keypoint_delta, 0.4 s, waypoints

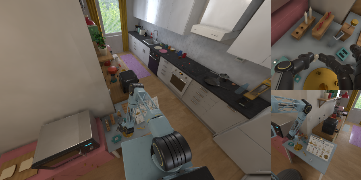R -211 1202 460, -52 75 41, 57 -5 82, 6, tips 0 -15 175, 30 95 176, 0 15 177, -30 95 176. Base. Camera 1338, 0 73 68, 100 0 0

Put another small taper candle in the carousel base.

R567519499491500480478500473t500510496i500500500m500485494r500499500 B501500500
